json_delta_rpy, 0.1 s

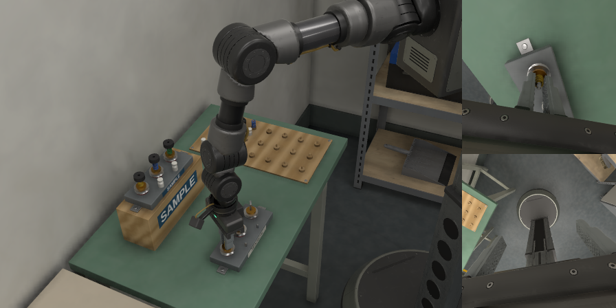R 306 -81 478, 0 0 -100, 0 -100 0, 110. L 11 709 52, 0 0 -100, 99 12 0, 13. Base. Camera -889 1000 1125, 72 -26 -64, -37 -93 -5

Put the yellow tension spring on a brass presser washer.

{"left": {"grip": 0.26}}
